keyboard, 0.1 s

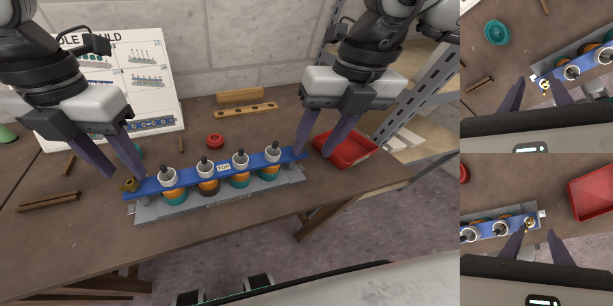R 182 261 247, 0 100 1, 100 0 -7, 54. L -209 261 188, -1 100 0, 100 1 -8, 55. Base. Camera 1170, 0 74 67, 100 0 0

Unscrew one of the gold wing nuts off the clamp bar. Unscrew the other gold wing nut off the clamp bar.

R> d10 w1 e1 x1 L> a9 s1 e1 x1
